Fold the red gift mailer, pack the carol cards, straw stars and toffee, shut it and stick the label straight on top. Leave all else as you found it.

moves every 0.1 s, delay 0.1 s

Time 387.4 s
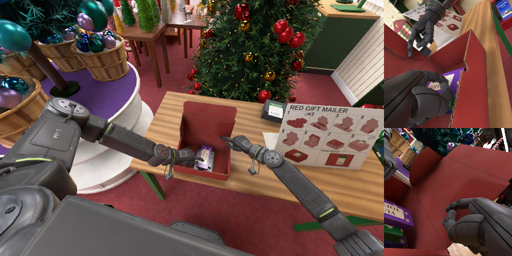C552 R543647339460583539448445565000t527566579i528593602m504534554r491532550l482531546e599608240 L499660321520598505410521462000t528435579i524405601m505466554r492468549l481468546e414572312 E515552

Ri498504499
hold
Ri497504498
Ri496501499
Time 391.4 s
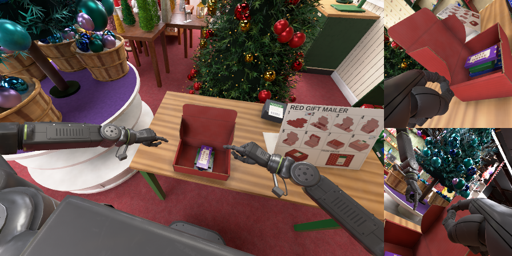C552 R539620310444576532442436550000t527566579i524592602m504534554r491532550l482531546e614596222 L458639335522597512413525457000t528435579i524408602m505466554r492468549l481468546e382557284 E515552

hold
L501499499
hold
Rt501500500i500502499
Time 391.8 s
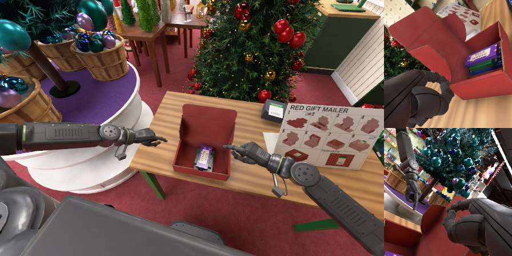C552 R538620310444576532442436551000t527566579i524592602m504534554r491532550l482531546e613596222 L457639335522597512413525457000t528435579i524408602m505466554r492468549l481468546e382557283 E515552

Rt508505498i500509495m500497512r500499504l500500501
Rt515511495i499515491m500517543r500503530l500499514
Rt517516489i499522485m499564548r497537551l494516537
Rt512517484i498516488m499594517r494585530l485554536
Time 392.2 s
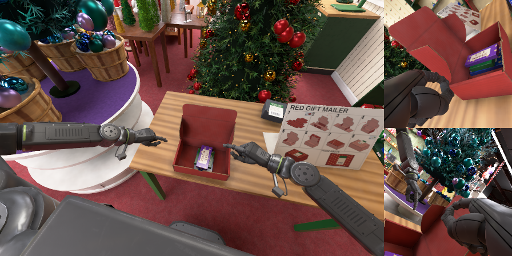C552 R538620310444576532442436551000t536570579i524601597m504532572r492529559l482530549e613596222 L458639335522597512413525457000t528435579i524408602m505466554r492468549l481468546e382557284 E515552

Ri499509492m499576488r495581504l484570511
Rt500507491m500536480l489551491
Rt498502498i500504495l498520488
Rm500503496r499507493l501506495
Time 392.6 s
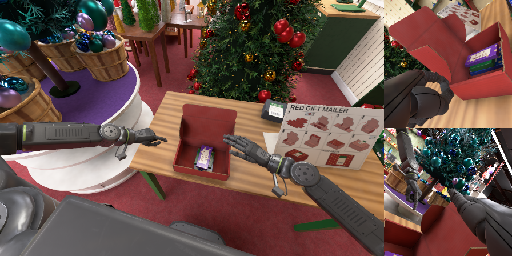C552 R539620310444576532442436551022t548587562i522618585m504627588r486615588l465597578e614596222 L458639335522597512413525457000t528435579i524408602m505466554r492468549l481468546e382557284 E515552

R495496506502501501500m500502498r499506494l501505495 L503501510500502501500
R485488519504502502500 L507504531498506504500
R476481532505503502500l500500499 L512506549497510506500
R471477539506505502500 L515507561496512508500
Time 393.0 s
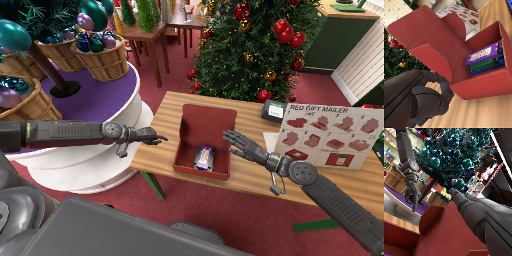C552 R536618315444575535443434550025t546587562i522621581m504629585r485622582l466602573e612598228 L459640341520597510411522460000t528435579i524408602m505466554r492468549l481468546e387558292 E515552

R470476540505506501500l500499500 L520507558496513508500
R469475538505507499500l500503497 L526506548496513508500
R469476537504507498500 L535508532495514507500
R469480538502509497500 L544511516493515506500
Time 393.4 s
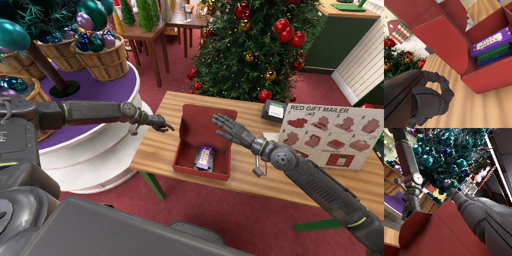C552 R525610328446573543447431550025t546587562i522621581m504629585r485622582l467601574e606601242 L466643359512599502404512474000t528435579i524408602m505466554r492468549l481468546e402562306 E515552

R468486540500512496500l500500499 L551514504492516505500
R468491541499515495500l500500499 L554516499492516504500e558515528
R473495533498514495500l500499500 L555516496494514504500
R484497519l500499501 L556516494496512503500
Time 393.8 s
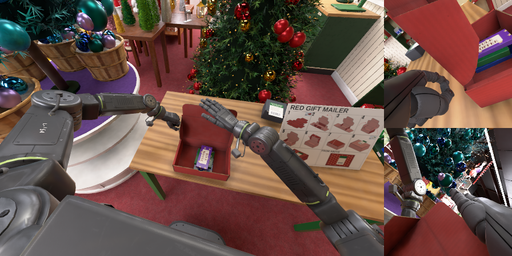C552 R516606341454575548450434555025t546587562i522621581m504629585r485622582l467602574e592608251 L480648361506599492401506490000t528435579i524408602m505466554r492468549l481468546e416567314 E515552

R494498507l499502497 L546513493498508503500
L528508494
L512502497
hold
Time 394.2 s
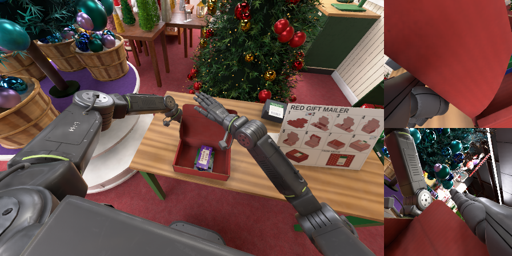C552 R512605346460577550452436560025t546587562i522621581m504629585r485622582l467601574e583611254 L496653359502599487400502501000t528435579i524408602m505466554r492468549l481468546e432571319 E515552

Rl500502497
hold
R500505498500502500500 L500499498499502501500
R498513495499505499500 L501500497497506503500
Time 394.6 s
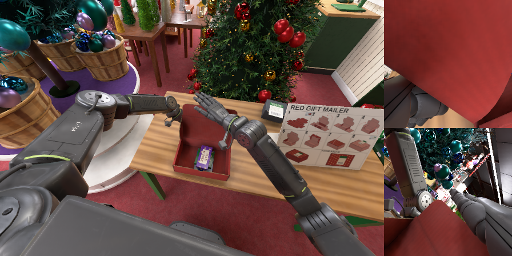C552 R512605346460577550452436560025t546587562i522621581m504629585r485622582l467601574e583612254 L497653359502599487400502501000t528435579i524408602m505466554r492468549l481468546e433571319 E515552

R496518491499507498500 L501501495496510505500
R495515488499506498500 L501502494496512506500
R496508485500505499500 L501502494497510505500
R496504483501504500500 L501501496498506503500
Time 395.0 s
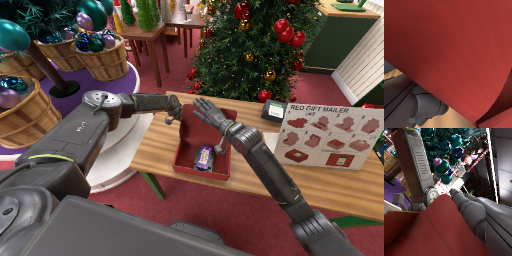C552 R511610344464578552455437563025t546587562i522621581m504629585r485622582l467602574e579616250 L497653358496599484401498511000t528435579i524408602m505466554r492468549l481468546e437572320 E515552

R495503482
R495503482501502500500l499501498 L500500499
R496503482501501500500
R496503482501501500500
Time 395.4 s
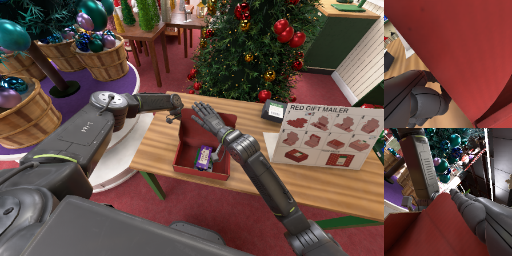C552 R509611338467577555457436564025t546587562i522621581m504629585r485622582l467603572e575620243 L497654358492598482401495516000t528435579i524408602m505466554r492468549l481468546e440573320 E515552

R496505483502501500500l500501498
R496509485502501500500l500501498
R497513489502501500500l500501498
R498518496502501500500l500500498
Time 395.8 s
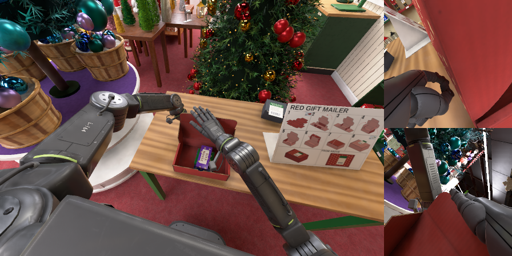C552 R508612333468576557458435563025t546587562i522621581m504629585r485622582l466604571e574622238 L497654358492598482401495516000t528435579i524408602m505466554r492468549l481468546e440573320 E515552

R499524499502501500500l500499499
R498531497502501500500l499497501 L500500500
R498538494503500500500l499497502
R497541491504500500500i501498502
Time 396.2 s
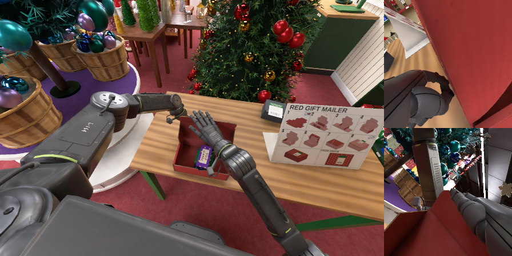C551 R508616332470572562458431559026t546587562i522622579m504629585r485622581l467609564e573624235 L497654358492598482401495516000t528435579i524408602m505466554r492468549l481468546e440573322 E515552

R498536488507499499500i501498503m500499501r500499502l499497502
R497532484508499498500r500498502l499498502
R497531483509499498500i501498503m500499501l499498502
R498532485510499497500i501497503r500499502l500500502
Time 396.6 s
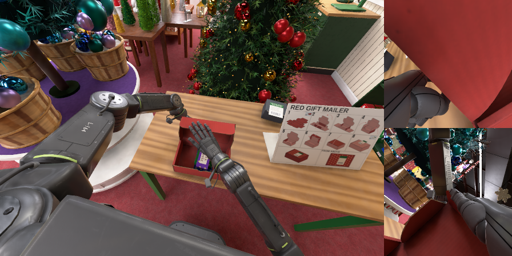C552 R507629327471567569457427553026t546587562i522622579m504629585r485622581l466603569e570625222 L496654358492598482401495516000t528435579i524408602m505466554r492468549l481468546e440573320 E515552

R499532487510499497500r501499502l501500502
R499532487509499496500i501497504l501499503
R499526489506499496500i500497503r500499501
R499517493i500499502r500498502l501497504
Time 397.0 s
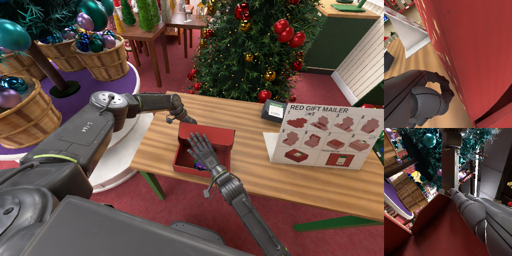C552 R506639323472558576454422543024t546587562i523620582m503629585r485623580l466605568e568626216 L497654358492598482401495516000t528435579i524408602m505466554r492468549l481468546e440573321 E515552

R500509497i499501499l501497505
Rl502497504
Ri500502497r501497504l502496505
Ri500502498r501496504l502496505
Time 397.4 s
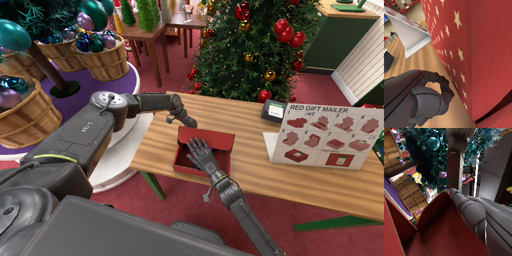C552 R506641322473557577452422541024t546587562i522620583m503629585r485623580l465605569e568626216 L497654358492598482401495516000t528435579i524408602m505466554r492468549l481468546e440573321 E515552

Ri500501498r501497503l502496505
Ri500501498r501497503l502495505
Ri500500499r501496504l502496505
Rl502495505
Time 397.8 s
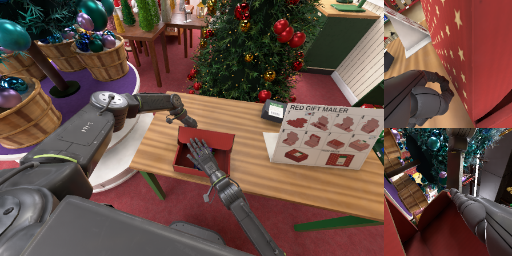C552 R506641322473557577452422541025t546587562i522620581m503629586r485622581l466604570e568626215 L497654358492598482401495516000t528435579i524408602m505466554r492468549l481468546e440573321 E515552

hold
R502498504498500500500l502496505
R507490513495500501500
R511482521493501502500r500498503l501496504
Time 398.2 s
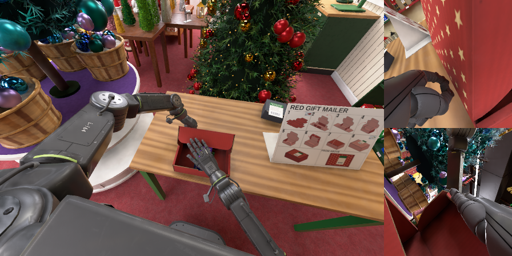C552 R506641322473558577452422541025t546587562i522620581m503629586r486621582l467603572e568626216 L497654358492598482401495516000t528435579i524408602m505466554r492468549l481468546e440573321 E515552

R514478526491501503500l500497504
R515476527490501503500l499497503
R515474526490501503500r499499501l498497503
R515473525490502503500r499499501l498497502
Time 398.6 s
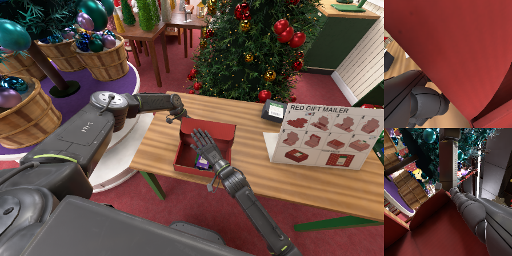C552 R510635330472564572454425548025t546587562i522620581m503629586r486620584l469602573e573625224 L497654358492598482401495516000t528435579i524408602m505466554r492468549l481468546e440573320 E515552

R514473525489502504500r499502498l497499500
R512478521487502504500r500502497l497501498
R507491512484501504500r500502498l498501497
R502502500483501504500l499502496
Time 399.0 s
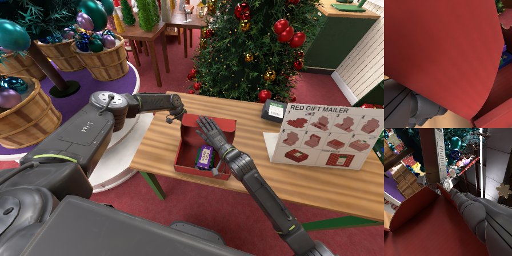C552 R515626339471573562459432560025t546587562i522620581m503629586r485621583l467599577e579620237 L497654358492598482401495516000t528435579i524408602m505466554r492468549l481468546e440573320 E515552

R499508489486500504500l499503496 Lt500499500
R497509480489499503500r500500499l499502496
R496510472492498502500r500500499l499500497
R495511467493498502500l500496502
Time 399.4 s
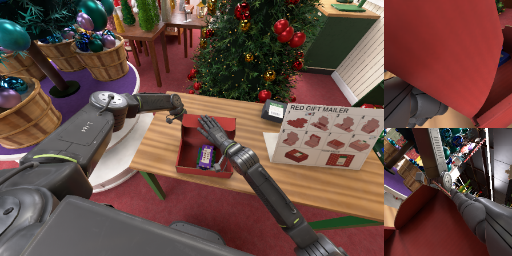C552 R515627335468580550461440570025t546587562i522620581m503629586r485622582l466604571e581620236 L497654358492598482401495516000t527434580i524408602m505466554r492468549l481468546e440573320 E515552

R494513465r500499501l500498501
R493517465496499501500r500499502l500495504
R493521467r500499502l500496504 Lt500501500
R493524469496499500500r500497504l500495506
